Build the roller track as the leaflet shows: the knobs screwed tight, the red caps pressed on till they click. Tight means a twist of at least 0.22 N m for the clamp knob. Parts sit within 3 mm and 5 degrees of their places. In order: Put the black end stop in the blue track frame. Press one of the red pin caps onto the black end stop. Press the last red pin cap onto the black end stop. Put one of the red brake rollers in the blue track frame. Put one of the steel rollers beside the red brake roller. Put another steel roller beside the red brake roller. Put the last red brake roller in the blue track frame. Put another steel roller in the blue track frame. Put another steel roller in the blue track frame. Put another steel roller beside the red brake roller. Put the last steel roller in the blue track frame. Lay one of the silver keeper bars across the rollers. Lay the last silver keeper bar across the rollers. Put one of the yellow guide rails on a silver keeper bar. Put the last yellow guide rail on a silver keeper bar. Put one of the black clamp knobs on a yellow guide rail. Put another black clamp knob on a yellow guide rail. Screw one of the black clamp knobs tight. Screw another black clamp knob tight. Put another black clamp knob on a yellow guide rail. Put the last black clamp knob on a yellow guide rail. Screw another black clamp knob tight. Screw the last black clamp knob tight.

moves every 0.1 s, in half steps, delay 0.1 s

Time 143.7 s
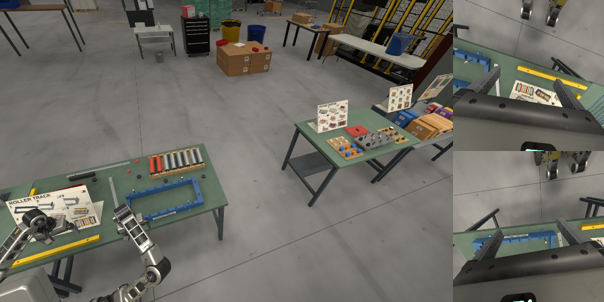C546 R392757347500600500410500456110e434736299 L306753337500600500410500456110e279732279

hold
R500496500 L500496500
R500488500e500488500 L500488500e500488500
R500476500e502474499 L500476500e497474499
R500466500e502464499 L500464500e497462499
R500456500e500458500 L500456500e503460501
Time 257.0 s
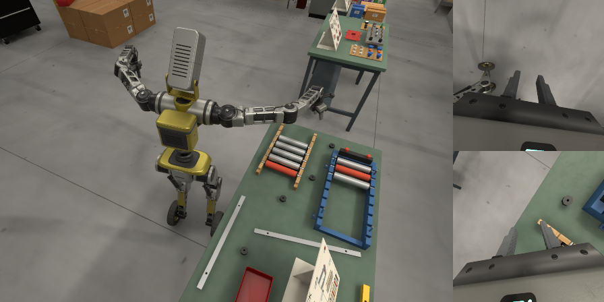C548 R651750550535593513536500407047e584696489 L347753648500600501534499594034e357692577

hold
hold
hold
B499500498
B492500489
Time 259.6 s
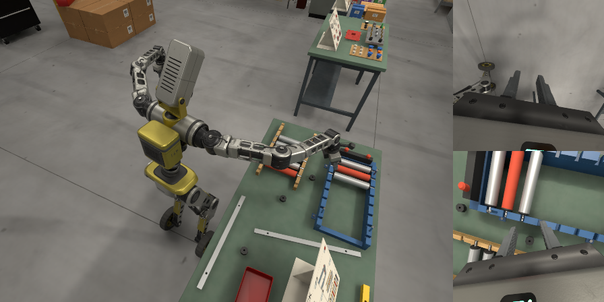C548 R649749448537593500499500400047e564696417 L402753651501600501566499576034e385692581

R501502498 L504500501 B535498444
L502502501 B539498436
R501502498 L504500500 B542497430
B544497427
B544497428
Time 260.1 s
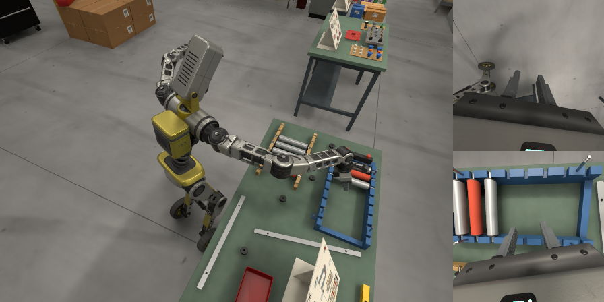C548 R653749417536593492477500403047e563696407 L457753670501600500581499559034e420692603

B542497431
B539498436
L498500499 B534498444
B528499455
R499500502 B520499467
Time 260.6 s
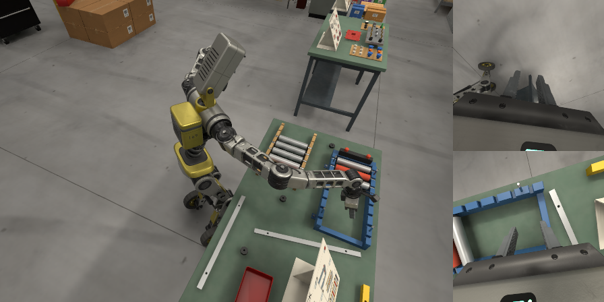C548 R649750381533593483453500412047e559696392 L526753675500600500593500536034e478692621

R499498502 L496498500 B512500479
R499498502 L496498500
R501498503 L495500502
hold
L500500500
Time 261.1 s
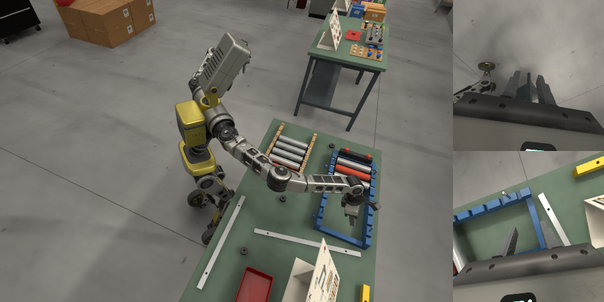C548 R648749376532593481450500414047e558696391 L534753675501600500594499533034e485692622

hold
hold
hold
R488502521500500500503
R473504543
R460506559500498500500
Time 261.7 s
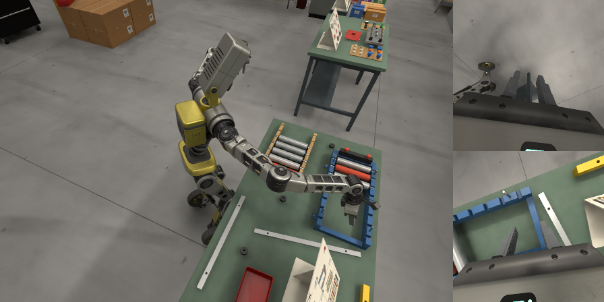C548 R646750380532593481450500414050e555697389 L534753675501600500594499533034e485692622

R452508574
R446510582
R445510586
R442512587500498500500
R442512587
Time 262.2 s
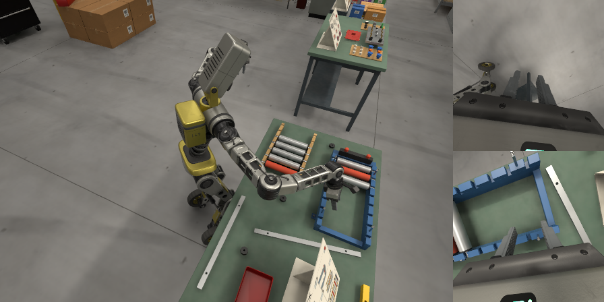C548 R634752399533593481450500413050e548700384 L534753675501600500594499533034e485692622

R444512588501498503500
R444510588501498503500
R444510588
R442510587502498501500
R443512585
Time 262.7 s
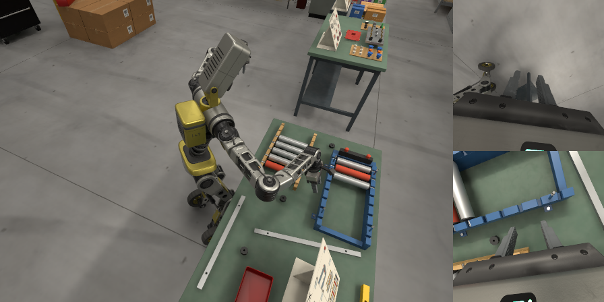C548 R618754423533592482452500412050e547701383 L534753675501600500594499533034e485692622

R445512586499498502500e534484522
R444512588499498502500e543478532
R444510588e548476536
R445508586502498501500
R445510586
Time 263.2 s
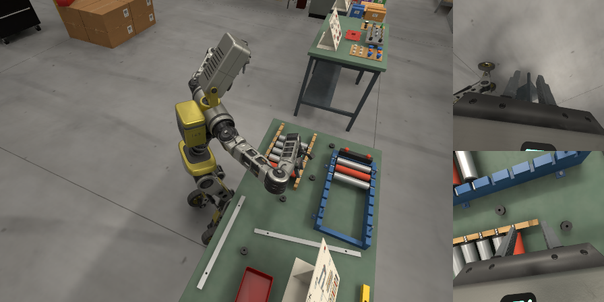C548 R601758449534592482454500411050e560695393 L534753675501600500594499533034e484692622

R447514580499498502500
R455514572
R466516553
R477518536502498501500
R488516519
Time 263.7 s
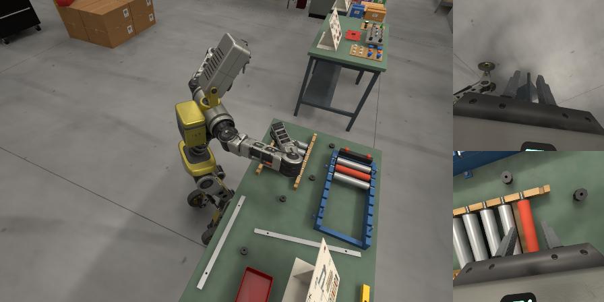C548 R589762468534593482455499411050e573693409 L534753675501600500594499533034e485692622

R496510505
hold
hold
R500500500
hold
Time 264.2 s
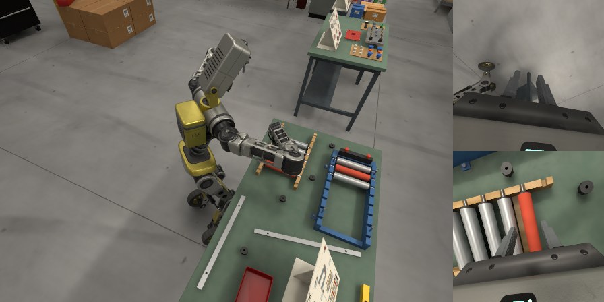C548 R588763470533593483455500411050e574693409 L534753675501600500594499533034e485692622

hold
R500520500
R500542500
R500556500e511516517
R500560500
R500556500
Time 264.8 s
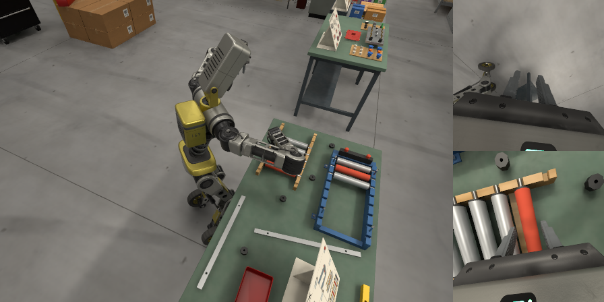C548 R588775470533593483455500411050e576697412 L534753675501600500594499533034e485692622

R500550500
R500536500
R500522500
R500510500
hold
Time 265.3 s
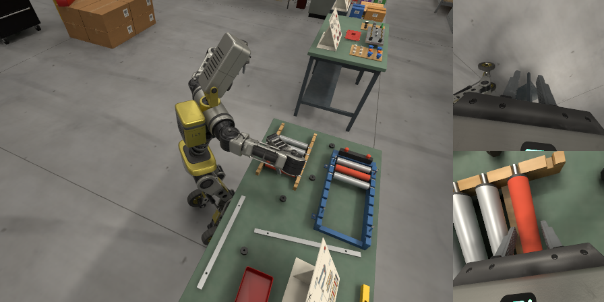C548 R588783470533593483455500411050e577702414 L534753675501600500594499533034e485692622

R500500500
R500500500500500500460
R500500500500500500460
R500500500500500500463
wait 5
R500480500
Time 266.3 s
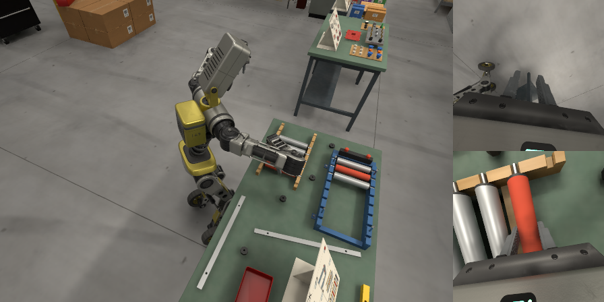C548 R588784470533593483455500411037e577702414 L534753675501600500594499533034e485692622

R502458501
R510440497
R517434489e483470476
R535442477e477472470
R554458465e472482461
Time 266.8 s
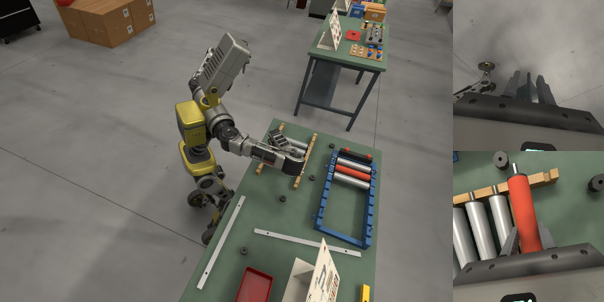C548 R591770468533593483456500410037e573695408 L534753675501600500594499533034e485692622

R574472454e468494455
R585480447e471500463
R588484444e477500472
R591484443499498497500e481500478
R589484442e488502487
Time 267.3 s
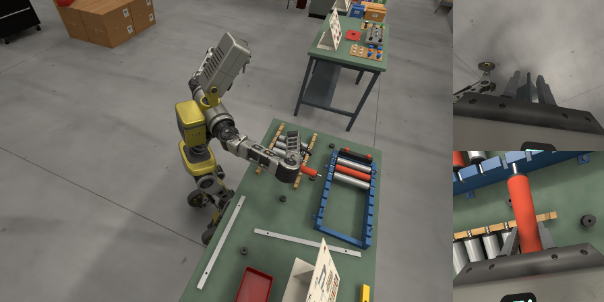C548 R612764454533593483456500410037e566695399 L534753675501600500594499533034e485692622

R588484444e494498493
R588484444e503496503
R590484445501498498500e509498510
R590484445e515498517
R590484445e522496526
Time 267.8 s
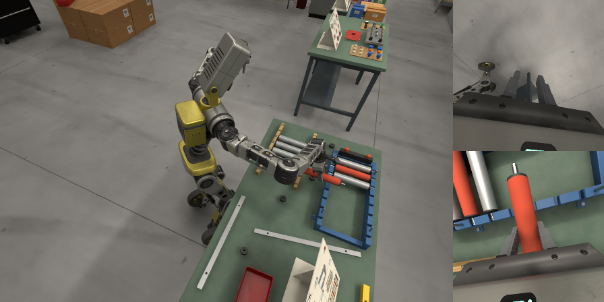C548 R637761438533593484457500410037e567694400 L534753675501600500594499533034e485692622

R589482447498498499500
R588484446
R581492452
R570502459
R550518472
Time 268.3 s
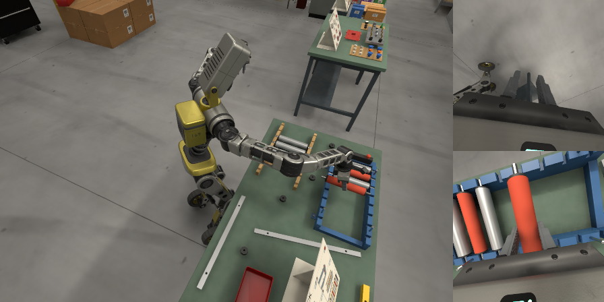C548 R661758423533593484458500409037e576696412 L534753675501600500594499533034e484692622

R530532484
R515536495
R504532501
R499520502
R499508502
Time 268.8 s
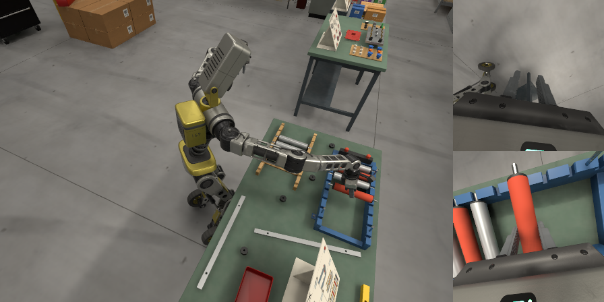C548 R667766420534593484458500409037e578701417 L534753675501600500594499533034e485692622

hold
hold
hold
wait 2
R500508500500498500500
R498520499
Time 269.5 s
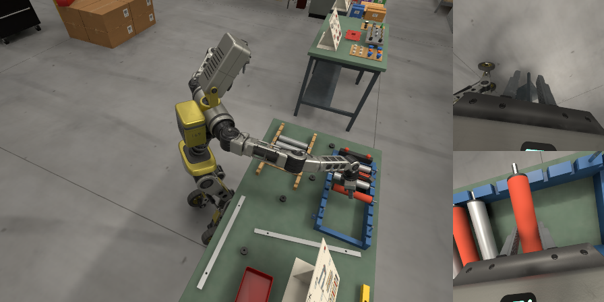C548 R667768420534593484458500409037e579702417 L534753675501600500594499533034e485692622

R497530501
R499530502
R499528502
R500524500
R498520499
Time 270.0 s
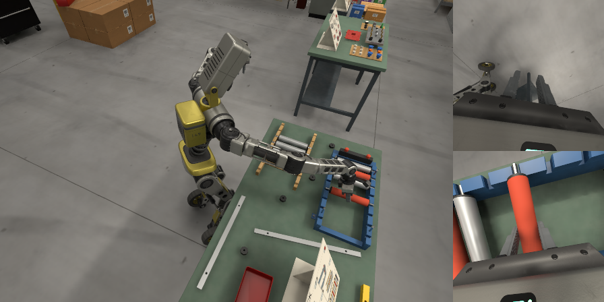C548 R667777420534593484458500409037e579706419 L534753675501600500594499533034e485692622

R500514500
R500506500
hold
hold
R500502500502500501515
R500502500500500500510
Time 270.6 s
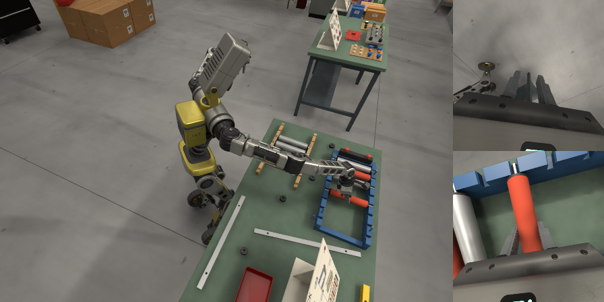C548 R667779420534593484458500409037e579707420 L534753675501600500594499533034e485692622

R498502499500500500500
R500500500
hold
hold
hold
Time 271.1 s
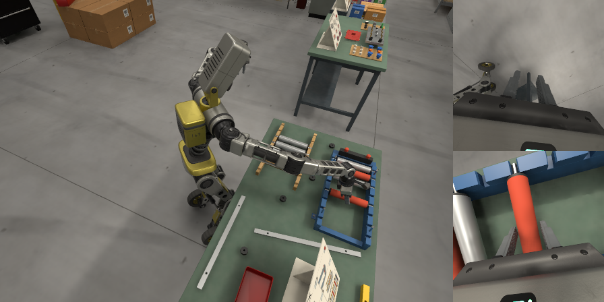C548 R667779420534593485458500409047e579707420 L534753675501600500594499533034e485692622

R498480499
R497460501
R491448507
R481446516500500500503
R462456532
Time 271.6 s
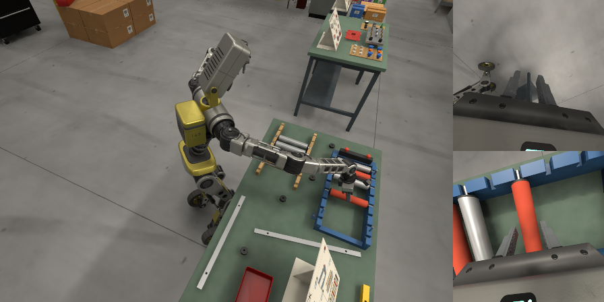C548 R665770421534593485458500409047e577701414 L534753675501600500594499533034e485692622

R445470547e477464461
R434484558
R425492565
R420496568499502502500
R421496570
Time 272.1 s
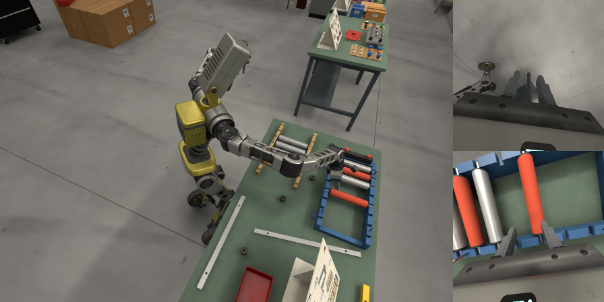C548 R650764434535593484459500409050e572695406 L534753675501600500594499533034e485692622

R421496570502502501500
R421494570502502501500
R422494568
R421496570e509488514
R421496570499502502500e516484525
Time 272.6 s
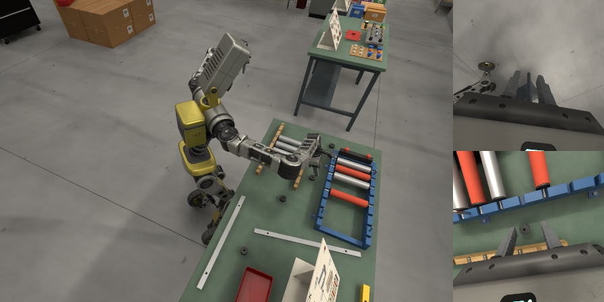C548 R626762455534593484457501410050e571693405 L534753675501600500594499533034e485692622

R421496570
R421496570
R422496568
R426498563500502500500
R434502558e525488553
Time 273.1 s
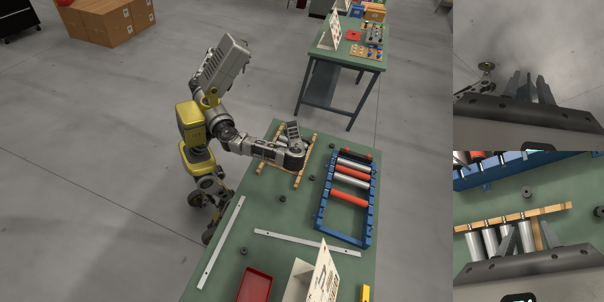C548 R606761472534593484456500410050e576691413 L534753675501600500594499533034e485692622

R451508543
R468512528
R483512515
R493510506
hold
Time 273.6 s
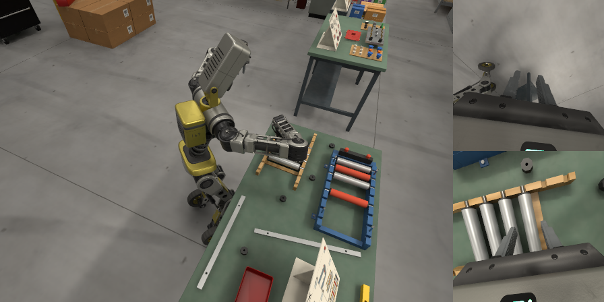C548 R594763483534592483455500411050e580690424 L534753675501600500594499533034e485692622

hold
hold
R500520500
R500542500
R500556500
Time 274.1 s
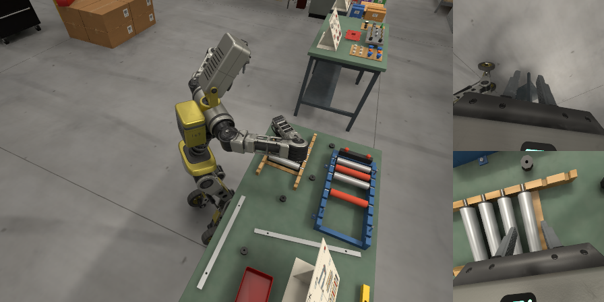C548 R594765483534593483455500411050e581691424 L534753675501600500594499533034e485692622

R499560502
R497558501
R500548500e505520515
R500534500
R500522500
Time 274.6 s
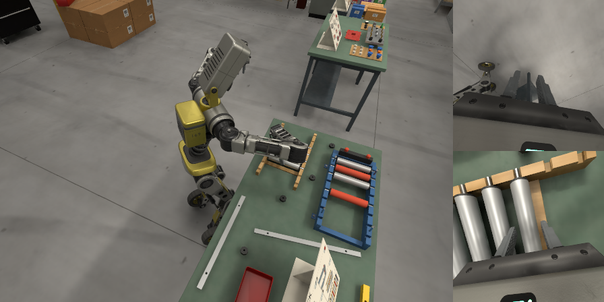C548 R594780483534593483455500411050e583699428 L534753675501600500594499533034e485692622

R500512500
hold
hold
R500500500500500500460
R501500498500500500460
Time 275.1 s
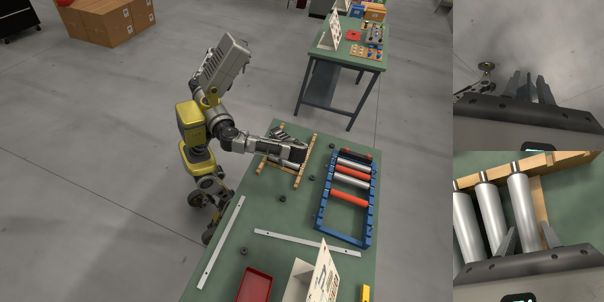C548 R594784483534593483455500411050e583700429 L534753675501600500594499533034e485692622

R501500498500500500462
hold
hold
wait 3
R500478500
R500456500
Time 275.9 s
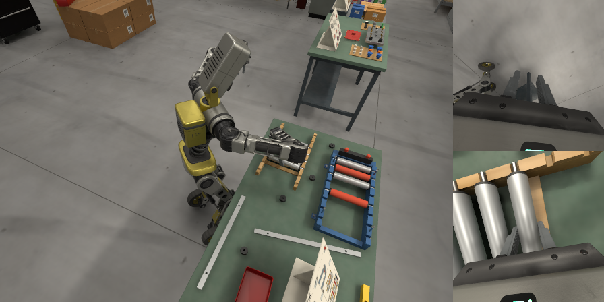C548 R594783483534593483455500411037e583700428 L534753675501600500594499533034e485692622

R504436495
R508426484
R518424466e477462450
R527430448e468468438
R535438432e458480421
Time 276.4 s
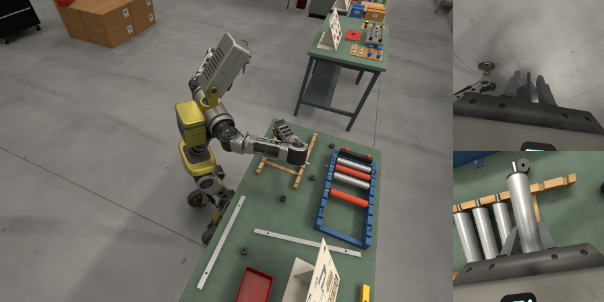C548 R598763476534593484456500410037e577691416 L534753675501600500594499533034e485692622

R541446422500500500500e450492418
R544458414e446502423
R546470410
R547484407
R550492406
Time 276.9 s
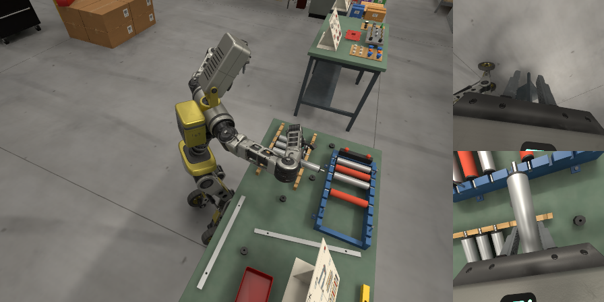C548 R610753452533593484456500410037e562693395 L534753675501600500594499533034e485692622

R550496404498498499500
R550498404
R550498406
R548498405
R549498403
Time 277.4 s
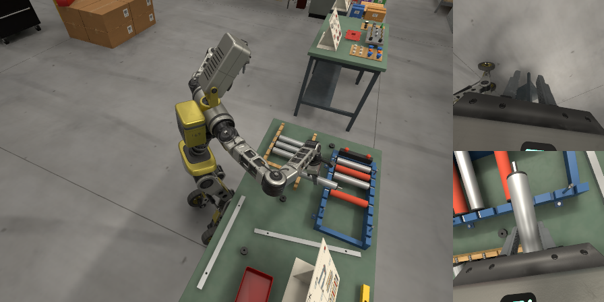C548 R624753425533593484457500410037e552698386 L534753675501600500594499533034e485692622

R550498404500498500500
R550498406
R550500406
R550502406
R549506407e516492513
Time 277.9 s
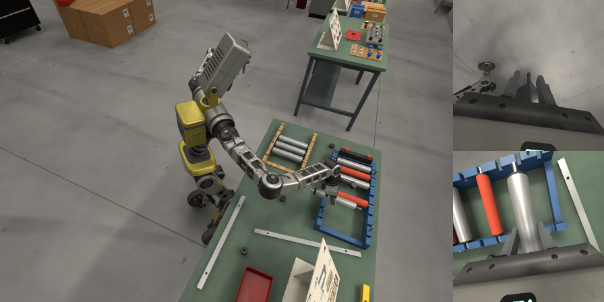C548 R638754398533593484457500410037e551699386 L534753675501600500594499533034e485692622

R546512415499498497500e523490518
R542518426e529492520
R530530445e526494521
R520540465e525500518
R512538485
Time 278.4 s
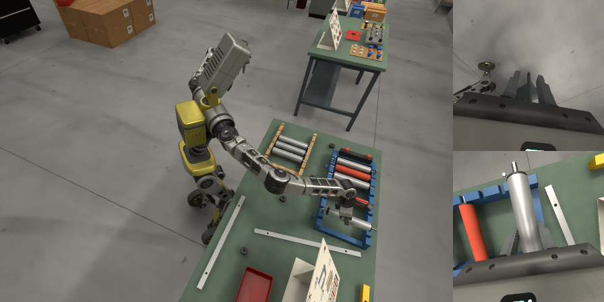C548 R647762379534593484458500409037e558698391 L534753675501600500594499533034e485692622

R503534499
R501522503
R501510503
hold
hold
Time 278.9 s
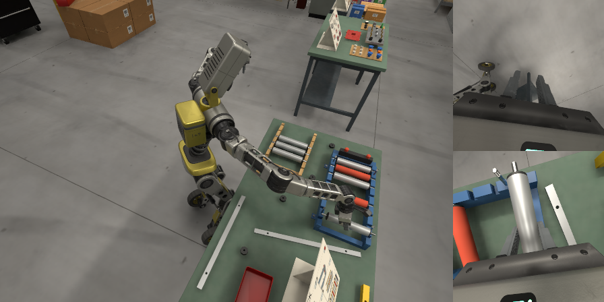C548 R648768379534593484458500409037e559699392 L534753675501600500594499533034e485692622

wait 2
R497508501
R495520502
R495530502
R497532503
R499528502
